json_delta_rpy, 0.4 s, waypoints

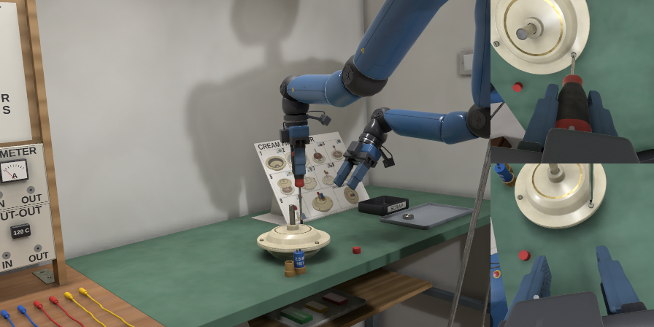R 468 -214 166, 33 58 -74, 87 -50 0, 50. L 567 -121 217, 0 0 -100, 62 -78 0, 30. Base. Camera -78 1168 438, 53 -84 -14, -85 -53 -6

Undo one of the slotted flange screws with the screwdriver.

{"right": {"position": {"x": 0.2, "y": 0.1, "z": -0.3}, "rotation": {"roll": 0.1, "pitch": 0.0, "yaw": 0.0}}, "left": {"position": {"x": 1.4, "y": 0.7, "z": -0.6}, "rotation": {"roll": 0.0, "pitch": 0.0, "yaw": -54.8}, "grip": 0.00}, "base": {"forward": 0.0, "left": -0.1, "turn_left": 0.0}}
